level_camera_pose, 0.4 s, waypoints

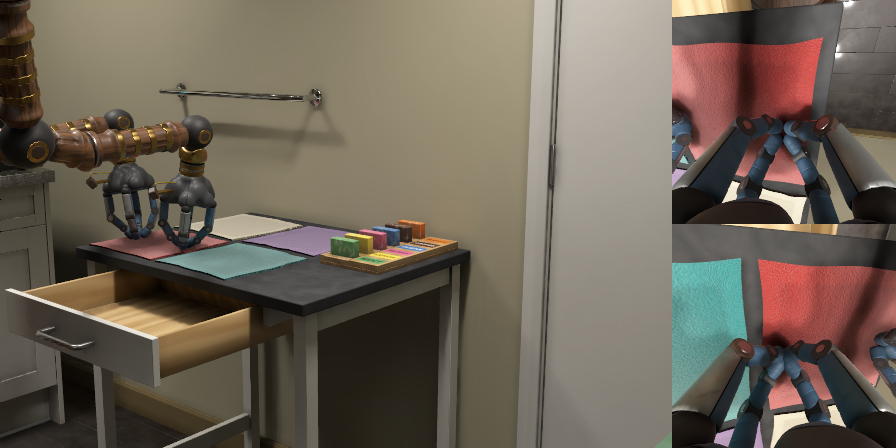R -377 486 2150, -16 98 14, -6 -15 99, 1, tips 0 -12 174, 10 -1 173, 0 9 173, -9 -1 173. L -518 486 2271, 16 98 -13, -99 15 -8, 12, tips 0 14 177, 16 0 179, 0 -17 179, -13 0 177. Base. Camera 1327, 0 20 98, 100 0 0
R406622788484598514494485599001t500500500i500500500m500500500r500500500 L370622818516598487401515492012t500500500i500500500m500500500r500500500 B500500500

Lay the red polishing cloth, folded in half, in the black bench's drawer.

R406622788485598514494485599009t500496503i505501504m500505504r495500504 L370623818516598487401515492000t500487492i475500485m500526485r521500487
